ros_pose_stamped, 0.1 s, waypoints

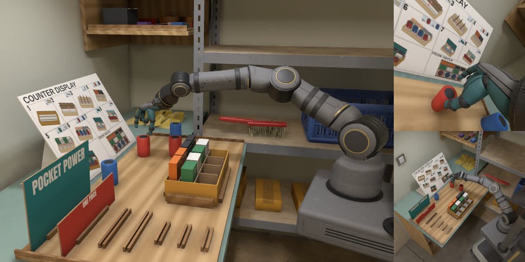R 724 104 108, 19 16 -97, 96 -24 15, 40, tips 12 4 105, 13 76 105, 6 36 62. Base. Camera 48 958 461, 46 -83 -32, -88 -48 1
pose: {position: {x: 0.7239, y: 0.1044, z: 0.1079}, orientation: {x: -0.777, y: -0.617, z: -0.126, w: 0.004}}
gripper: {position: 0.0397}
thumb: {thumb_x: 0.0123, thumb_y: 0.0036, thumb_z: 0.1045}
index: {index_x: 0.0128, index_y: 0.0757, index_z: 0.1055}
middle: {middle_x: 0.0056, middle_y: 0.0361, middle_z: 0.0625}
base: {forward: 0.0000, left: 0.0000, turn_left: 0.000}

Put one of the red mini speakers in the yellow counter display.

pose: {position: {x: 0.7257, y: 0.1049, z: 0.1039}, orientation: {x: -0.777, y: -0.617, z: -0.129, w: 0.001}}
gripper: {position: 0.0404}
thumb: {thumb_x: 0.0124, thumb_y: 0.0034, thumb_z: 0.1045}
index: {index_x: 0.0129, index_y: 0.0759, index_z: 0.1055}
middle: {middle_x: 0.0056, middle_y: 0.0361, middle_z: 0.0626}
base: {forward: -0.0001, left: 0.0000, turn_left: 0.000}
